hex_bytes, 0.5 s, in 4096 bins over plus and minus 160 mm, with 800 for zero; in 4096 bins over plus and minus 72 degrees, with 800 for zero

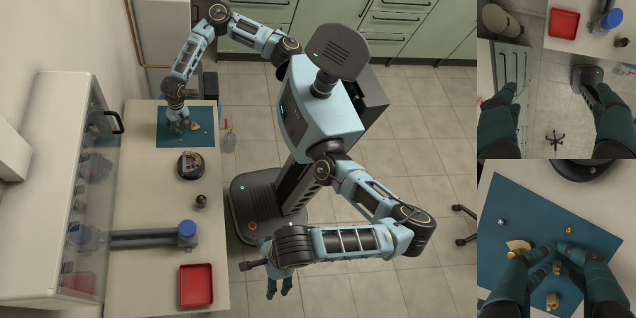R -114 1103 709, 7 99 -12, -85 0 -53, 0, tips 19 -6 131, 19 7 130, -19 15 132, -19 -13 132. L 169 794 125, 0 100 0, -24 0 97, 112, tips 19 66 131, 19 -66 131, -19 -66 131, -19 66 131. Base. Camera 1133, 10 88 46, 99 -12 0

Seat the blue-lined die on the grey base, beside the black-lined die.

A928BB59D7B37FFA28FFF800800800800800800800800800800800800800800800800800800000800800800800800800800800800800800800800800800
